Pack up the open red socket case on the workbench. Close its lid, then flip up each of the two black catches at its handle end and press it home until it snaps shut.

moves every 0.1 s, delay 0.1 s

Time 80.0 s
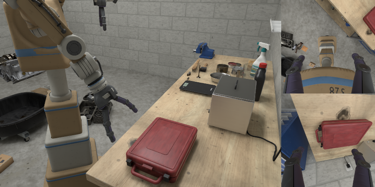C526 R485601400549587494548479585126t500425646i500574647e419493397 L451540539500600500527500404126t500575646i500426647e404464581

hold
hold
hold
hold
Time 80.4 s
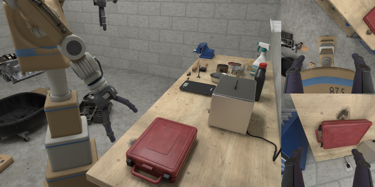C526 R485601400549587494548479585126t500425646i500574647e419493397 L451540539500600500527500404126t500575646i500426647e404464581

done
